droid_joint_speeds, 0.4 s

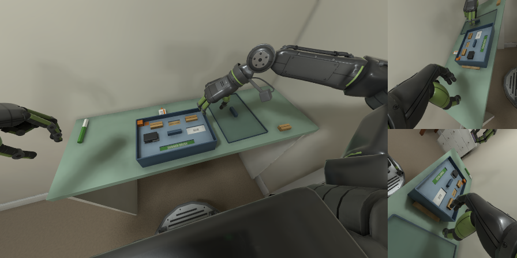R joints 110 64 -104 114 114 -54 -50, 436 -192 914, 27 -4 -96, 2 100 -3, 57, tips 15 11 124, 24 83 125, 6 82 126, -10 40 66, -22 39 59. L joints 105 88 -74 127 111 -76 0, 340 280 1003, 0 -2 -100, -72 69 -1, 37, tips 15 -21 124, 24 -73 125, 6 -73 125, -10 -40 66, -22 -39 60. Torso joints 301. Base. Head -15 52. Camera 93 -20 1263, 60 -17 -79, -27 -96 0

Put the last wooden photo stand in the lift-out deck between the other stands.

[-0.04, 0.58, 0.12, -0.10, 0.24, -0.49, -0.54, 0.41, 0.000, 0.000, 0.000, 0.000, 0.000, 0.000, 0.000, 0.000, 0.000, 0.000, 0.000, 0.000, 0.000, 0.000, 0.000, 0.00, 0.00, 0.00, 0.00, 0.00, 0.00, 0.00, 0.62, 0.000, 0.000, 0.000, 0.000, 0.000, 0.000, 0.000, 0.000, 0.000, 0.000, 0.000, 0.000, 0.000, 0.000, 0.000, 0.000, 0.000, 0.000, 0.000, 0.00, 0.00]
